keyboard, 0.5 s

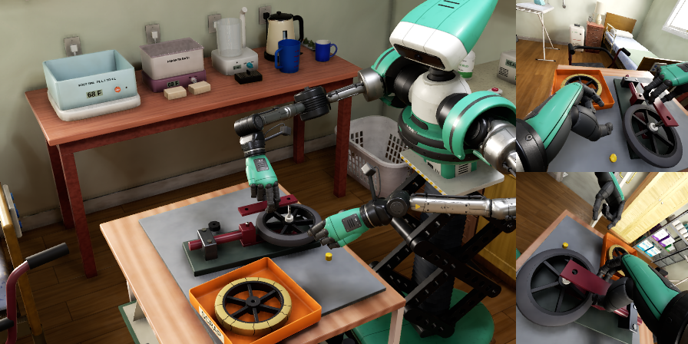R 12 906 1379, 1 100 -1, 32 -1 -95, 30, tips 14 23 125, 25 68 125, 5 69 125, -10 43 56, -22 42 51. L 140 888 1229, -42 67 61, 82 0 57, 24, tips 15 -20 124, 16 -74 125, 7 -44 74, -10 -40 66, -22 -39 60. Base. Camera 1053, -1 50 86, 100 2 0

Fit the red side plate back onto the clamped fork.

R> d1 f11 s2 e1 x15
